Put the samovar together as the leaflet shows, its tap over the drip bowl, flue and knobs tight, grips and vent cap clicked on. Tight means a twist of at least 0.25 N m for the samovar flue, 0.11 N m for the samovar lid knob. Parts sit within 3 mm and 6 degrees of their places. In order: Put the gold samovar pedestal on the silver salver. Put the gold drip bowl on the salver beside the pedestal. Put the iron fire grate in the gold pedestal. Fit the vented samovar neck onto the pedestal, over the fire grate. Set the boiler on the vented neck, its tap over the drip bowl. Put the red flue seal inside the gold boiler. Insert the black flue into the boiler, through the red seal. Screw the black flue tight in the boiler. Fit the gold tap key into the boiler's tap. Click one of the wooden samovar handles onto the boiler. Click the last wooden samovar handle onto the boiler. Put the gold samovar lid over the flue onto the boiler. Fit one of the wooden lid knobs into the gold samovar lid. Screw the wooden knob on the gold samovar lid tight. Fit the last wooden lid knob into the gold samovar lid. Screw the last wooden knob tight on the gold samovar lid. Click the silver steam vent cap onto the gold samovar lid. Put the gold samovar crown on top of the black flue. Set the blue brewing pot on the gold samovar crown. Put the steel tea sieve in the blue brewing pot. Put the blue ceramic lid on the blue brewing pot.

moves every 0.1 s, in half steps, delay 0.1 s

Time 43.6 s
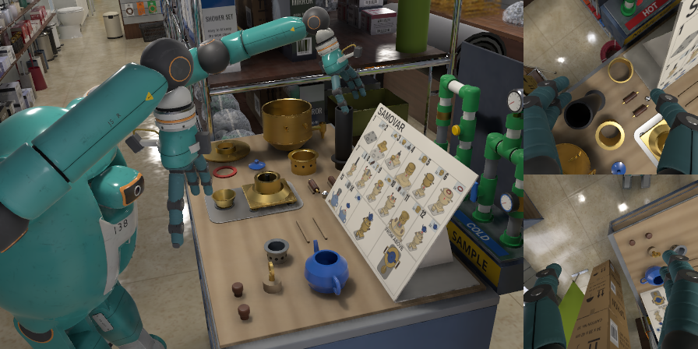C527 R466599419500600500514500599126t500425646i512574647m488574647e412575382 L560618581543588479450504413105t500561646i512439646m488439647e464587596

L547580477499496490500
L523594460498476502500
L507604451499466510500
L501604449500462512500
L500600454500466512500
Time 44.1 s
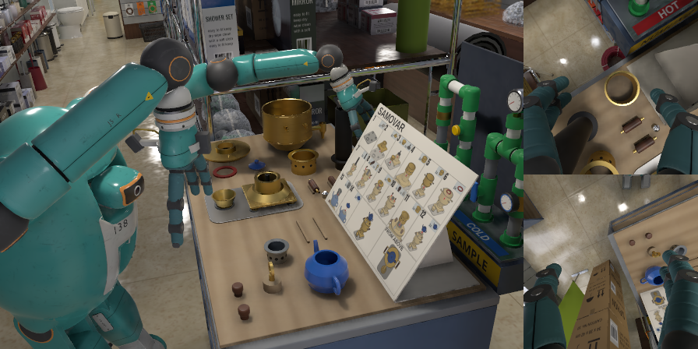C527 R466599419500600500514500599126t500425646i512574647m488574647e412575382 L567646570543590489472501404105t500561646i512439646m488439647e468598591

L499590466499474508500
L499568480501484504500
L499534492500494502500
hold
hold
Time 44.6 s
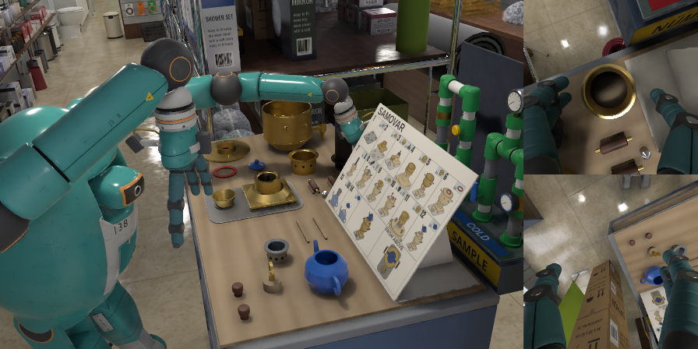C527 R466599419500600500514500599126t500425646i512574647m488574647e412575382 L567658567541591493482501402105t500561646i512439646m488439647e470604586

hold
L500516502t500494500i500505500m500504500
L500532502498500502500
L500538502i500505500m500505500
L502532500i500506500m500505500
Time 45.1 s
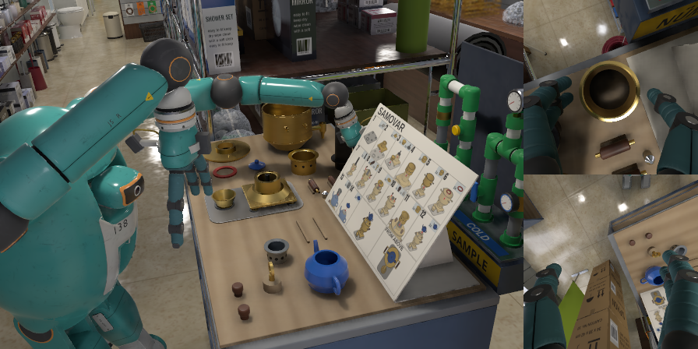C527 R466599419500600500514500599126t500425646i512574647m488574647e412575382 L567664567540591492482500402095t500556646i512444646m488444647e470607585

L500520500i500506500m500505500
L500508500t500499500i500506500m500505500
Lt500498500i500506500m500505500
L500500500t500497500i500506500m500505500
Lt500496500i500506500m500505500
